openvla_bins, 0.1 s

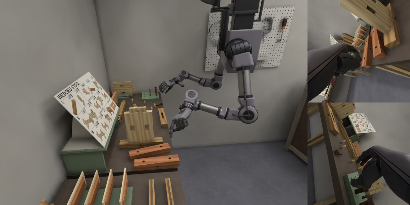R 96 -101 1533, -59 73 33, -57 -10 -82, 54, tips 15 12 124, 24 81 126, 5 81 126, -14 82 122, -35 82 109. L 147 169 868, 12 99 -10, 80 -4 59, 0, tips 32 -78 95, 26 -110 121, 5 -40 64, -11 -37 59, -27 -36 55. Base. Camera 1416, -5 -91 -40

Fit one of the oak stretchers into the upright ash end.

128 128 128 128 128 128 144 128 128 128 128 128 128 128 128 128 128 128 128 128 128 128 128 128 128 128 128 128 0 128 128 128 128 128 128 128 128 128 128 128 128 128 128 128 128 145 139
